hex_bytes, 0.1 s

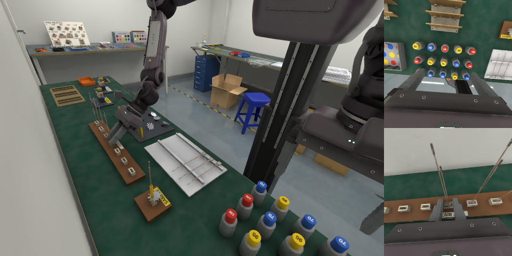R -270 397 512, -57 66 -50, -65 1 76, 23. L 208 214 167, 0 100 0, -65 0 76, 110. Base. Camera 430, 3 54 84, 100 -6 0

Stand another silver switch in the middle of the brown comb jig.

800800800800800800CA4800800800800800800000800800800
